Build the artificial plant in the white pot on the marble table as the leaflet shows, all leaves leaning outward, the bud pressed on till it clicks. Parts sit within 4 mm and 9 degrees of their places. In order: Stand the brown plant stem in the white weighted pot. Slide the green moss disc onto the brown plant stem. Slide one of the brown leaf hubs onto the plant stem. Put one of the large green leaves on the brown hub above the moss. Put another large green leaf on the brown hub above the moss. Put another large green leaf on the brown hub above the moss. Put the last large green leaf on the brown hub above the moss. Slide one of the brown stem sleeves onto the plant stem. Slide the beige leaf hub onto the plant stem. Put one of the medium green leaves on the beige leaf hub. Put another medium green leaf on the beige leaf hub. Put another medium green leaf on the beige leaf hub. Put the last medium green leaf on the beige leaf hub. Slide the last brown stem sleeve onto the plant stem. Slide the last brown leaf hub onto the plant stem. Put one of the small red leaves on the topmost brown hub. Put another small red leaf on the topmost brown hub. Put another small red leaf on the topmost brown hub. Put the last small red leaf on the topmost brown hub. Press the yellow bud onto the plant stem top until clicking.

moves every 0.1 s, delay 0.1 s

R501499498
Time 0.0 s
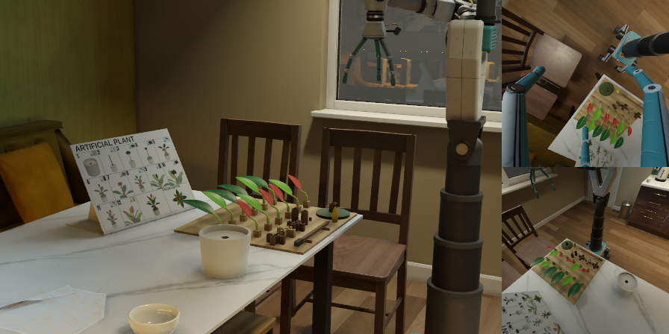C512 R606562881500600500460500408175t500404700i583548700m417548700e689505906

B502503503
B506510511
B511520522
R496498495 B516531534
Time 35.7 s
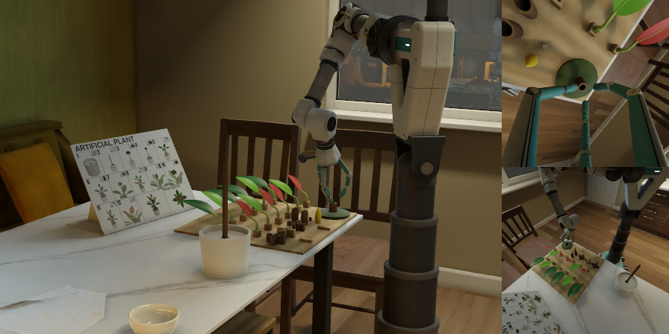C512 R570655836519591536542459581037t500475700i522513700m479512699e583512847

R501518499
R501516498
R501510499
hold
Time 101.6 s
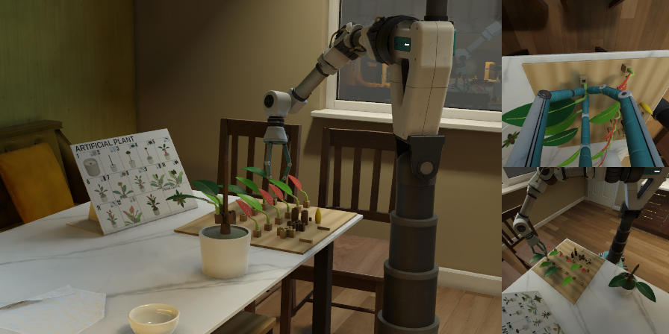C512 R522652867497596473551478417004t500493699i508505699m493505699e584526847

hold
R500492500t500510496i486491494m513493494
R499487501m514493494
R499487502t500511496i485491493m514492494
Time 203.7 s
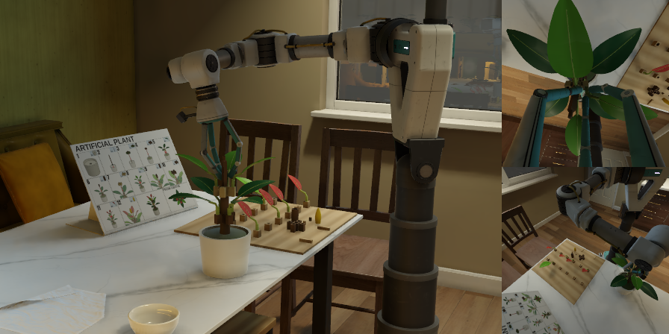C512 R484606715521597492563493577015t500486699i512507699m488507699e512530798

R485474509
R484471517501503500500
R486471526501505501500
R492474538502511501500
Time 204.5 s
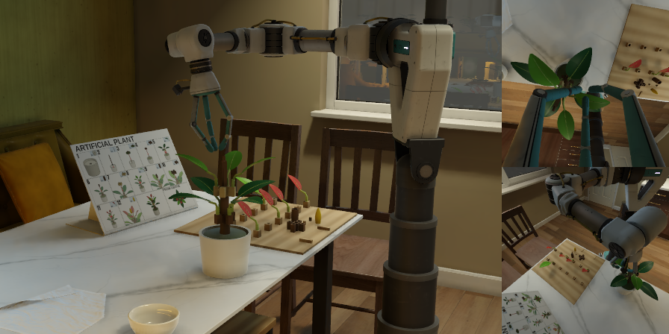C512 R478592738517598490580492560016t500486699i512507699m488507699e523524814

R518499563503524500500
R520504562502525500500
R521508563502525500500
R522511563502525500500
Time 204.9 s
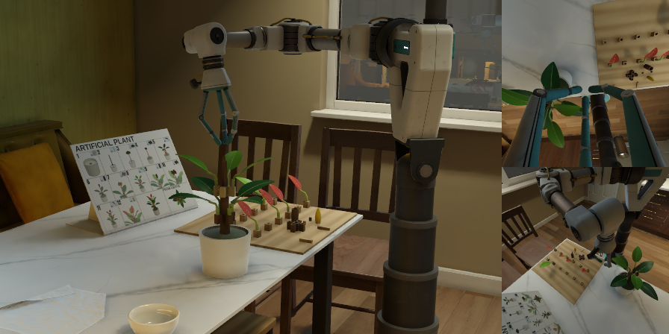C512 R484593760513598487594492534016t500486699i512507699m488507699e540523829

R522513563502524500500
R523516562501524499500
R524519562501524499500
R524523561501524499500
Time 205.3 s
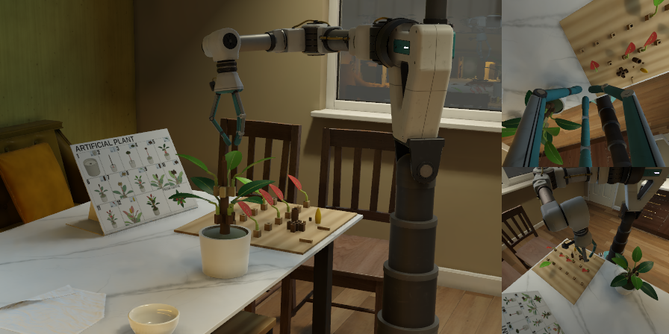C512 R490598779510598486599491509016t500486699i512507699m488507699e554524838

R524525561501525500500
R523527560500525500500
R523529559500525499500
R523531558500524499500
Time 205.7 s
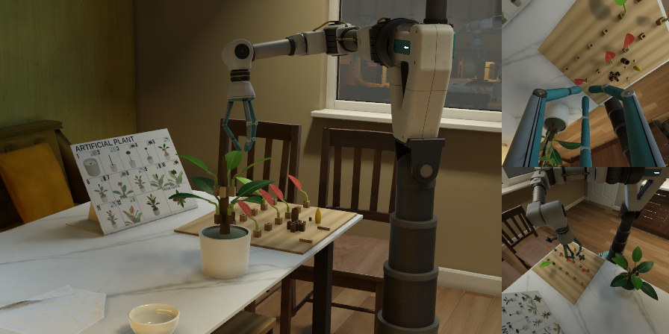C512 R498608802506598483597490476016t500486699i512507699m488507699e577524846

R523533556500524499500
R523534555499524499500
R523535554499524499500
R523537553499525499500
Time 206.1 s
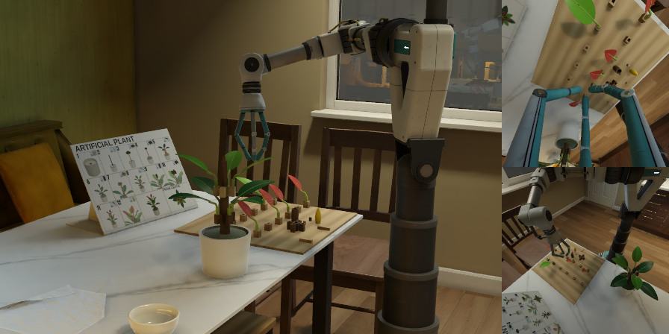C512 R505620822503598480586488450016t500486699i512507699m488507699e588523848

R522539552499525499500
R522540551499525499500
R521541549498524498500
R519540546499522498500
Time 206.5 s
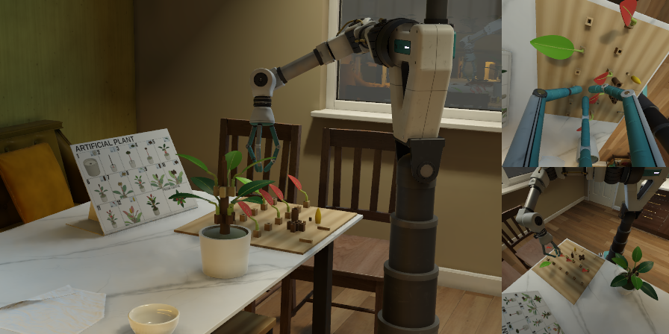C512 R512634839498598478568485428016t500486699i512507699m488507699e593522848

R517539542499518499500
R514534534500513500500
R511527525500508500500
R507517515
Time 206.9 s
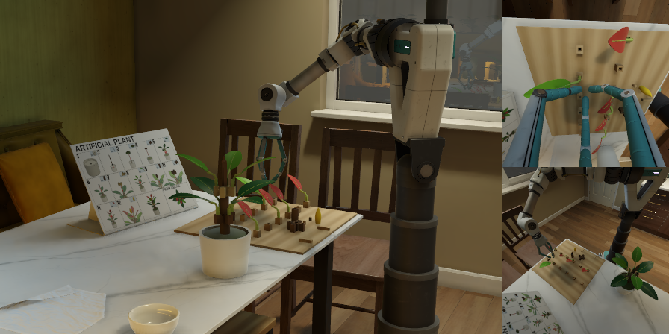C512 R516646851496597477554483418016t500486699i512507699m488507699e591523848

R503508506
R501502501
hold
hold
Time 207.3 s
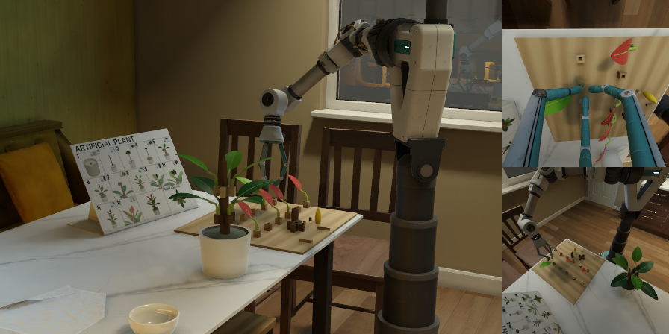C512 R517650854496597477553483417016t500486699i512507699m488507699e589524848

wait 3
R501497498
hold
hold
R501498498
hold
hold
R499505496
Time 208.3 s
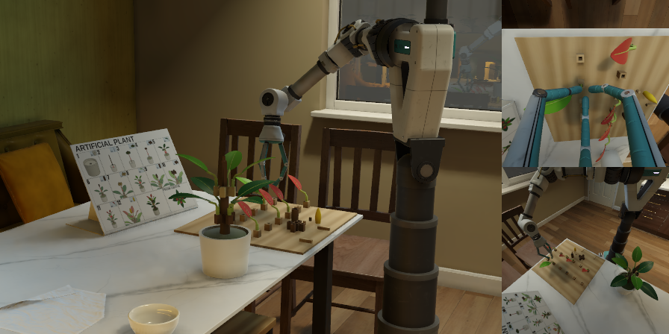C512 R517649854496597477553483417016t500486699i512507699m488507699e589524848

R497511494
R495517492
R494519492499500500500
R495518493
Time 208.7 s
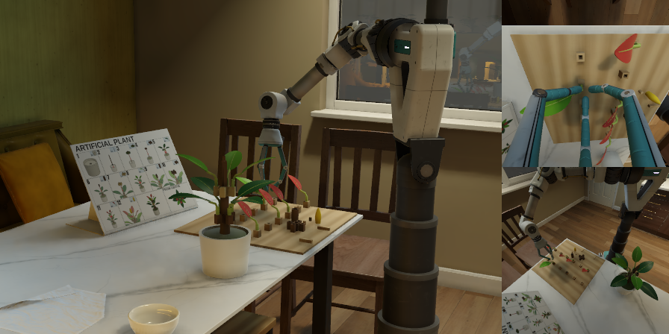C512 R516654853496597477553483417016t500486699i512507699m488507699e585526847

R496516494
R496512496
R496509497
hold
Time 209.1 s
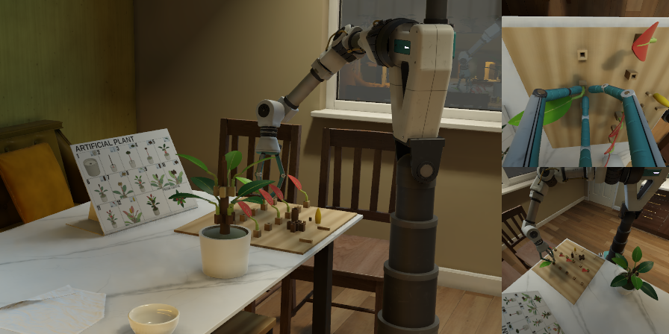C512 R514659851496597476553482417016t500486699i512507699m488507699e582528847

R499502498
hold
hold
hold
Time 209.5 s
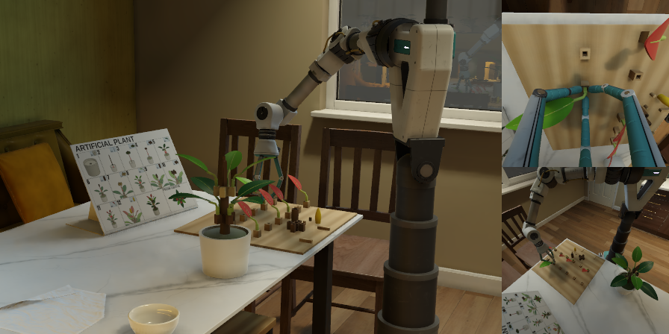C512 R513661851496597476553482417016t500486699i512507699m488507699e580529847

Rt500505500i496498500m504497500
hold
Rt500505500
Rt500505500i496498500m504498500
Rt500501500i501500500m504498500
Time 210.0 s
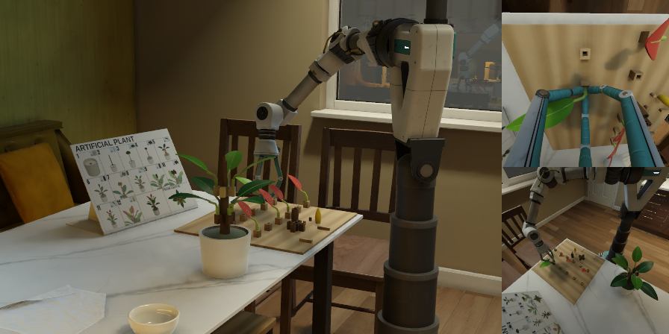C512 R513661851496597476553482417007t500490700i509505699m491505700e580529847

Rt500502500i499499500m501499500
Rt500505498i494496497m506496497
Rt500508497i489494496m508495496
R501497498t500506497i492495497m506496497
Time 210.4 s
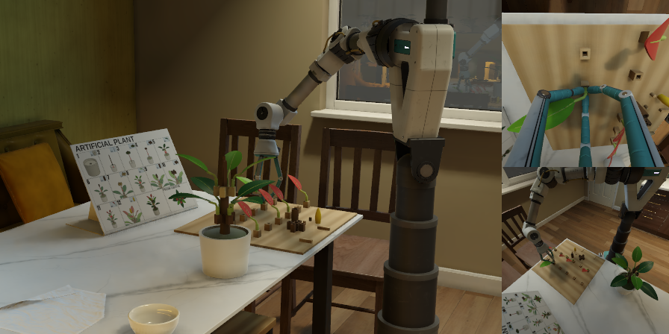C512 R513661851496597476553482417006t500491700i509505700m493504700e580529847

R501495498
R501491499
R501487499
R501484499
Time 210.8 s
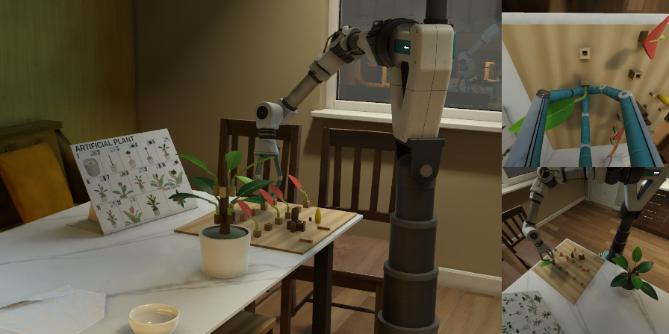C512 R513660851496597476553482417004t500492699i508505699m493504699e581529847

R501482499
R501482498
R501484499
R501488498
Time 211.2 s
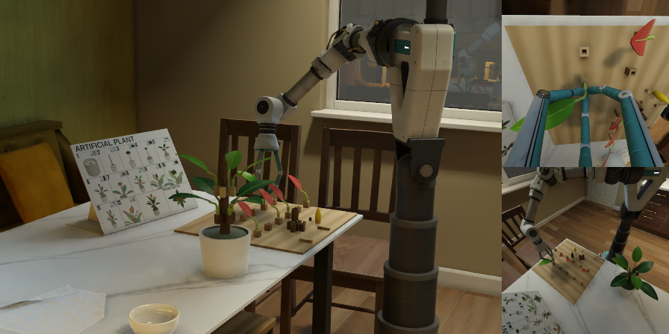C512 R513655851496597476553482417004t500492699i508505699m493504699e584527847

hold
hold
hold
R501498499
hold
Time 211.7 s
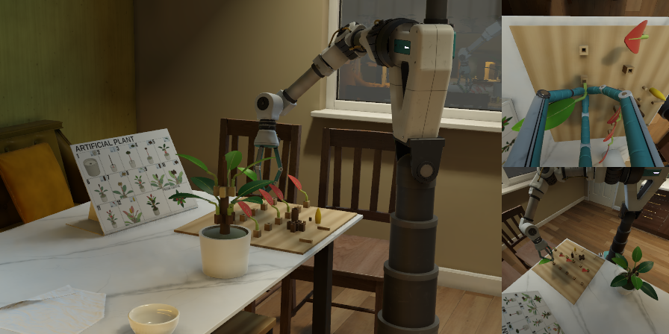C512 R513652851496597476553482417004t500492699i508505699m493504699e585526847

R501498499
R501498500
hold
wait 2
R500489496501499500500i493494497m507496497
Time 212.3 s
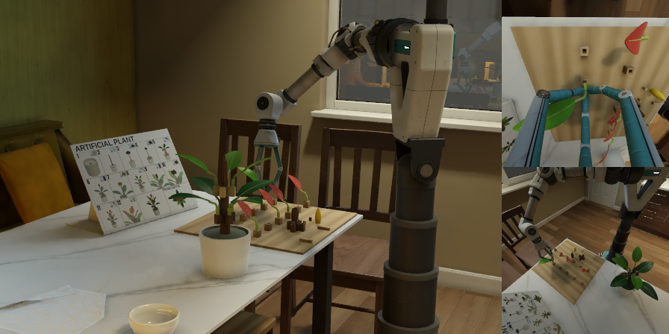C512 R513652851496597476553482417004t500492699i508505699m493504699e585526847

R499479492501498500500
R494467482501495501500
R491460472501490501500t500506498i492494496
R485455461501484501500
